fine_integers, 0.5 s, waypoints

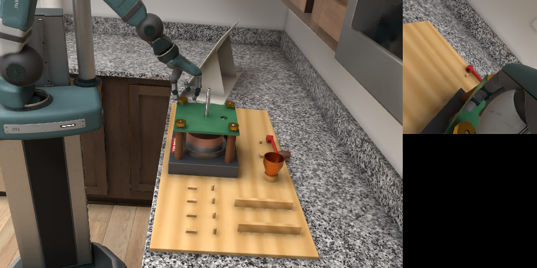R 124 451 1092, 0 0 -100, 17 99 0, 25, tips 12 18 125, 15 71 125, 6 43 74. Base. Camera 1142 135 1556, -82 30 -49, 31 95 8
12407,45116,109216,2659,31283,32,2479,1205,1754,12453,1514,7132,12546,626,4332,7427,0,0,0

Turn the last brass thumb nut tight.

13651,42517,109035,3406,31226,26,1982,1571,2292,12439,1478,7162,12524,623,4336,7441,-30,0,19
